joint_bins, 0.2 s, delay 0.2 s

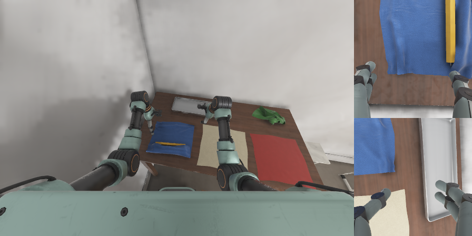R joints 17 -5 93 4 -88 12, 591 -175 925, 37 15 -91, 92 -22 34, 79, tips 0 -49 146, 12 47 147, -12 47 147. L joints 27 -6 74 7 -103 -6, 548 143 888, -5 -21 -98, -98 19 1, 126, tips 0 75 146, 12 -74 147, -12 -74 147. Torso joints 807. Base. Head 0 55. Camera 126 0 1558, 57 0 -82, 0 -100 0

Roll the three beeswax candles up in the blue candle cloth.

126 126 128 129 126 128 209 128 118 128 128 140 128 128 139 128 127 127 127 125 129 128 255 128 128 128 128 128 128 128 128 128 128 128 128 128 128 128
